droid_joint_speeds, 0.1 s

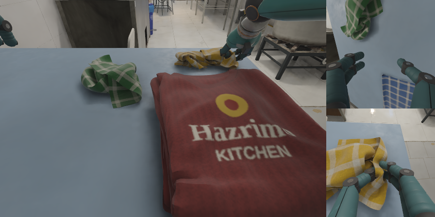R joints 71 27 -59 37 40 -46 126, 748 -248 830, 64 -14 -75, -5 -99 14, 0, tips 0 -10 146, 12 4 148, -12 6 147. L joints 67 82 -64 136 60 -73 75, 416 254 959, 47 -1 -88, -88 1 -47, 69, tips 0 44 146, 12 -42 147, -12 -42 146. Torso joints 488. Base. Head 0 40. Camera 193 0 1055, 76 0 -64, 0 -100 0

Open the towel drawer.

[0.01, 0.11, 0.03, 0.21, -0.01, -0.14, 0.04, 1.00, 0.000, 0.000, 0.000, 0.000, 0.000, 0.000, 0.000, 0.000, 0.000, 0.00, 0.00, 0.00, 0.00, 0.00, 0.00, 0.00, 0.45, 0.000, 0.000, 0.000, 0.000, 0.000, 0.000, 0.000, 0.000, 0.000, 0.000, 0.000, 0.000, 0.00, 0.00, 0.00]
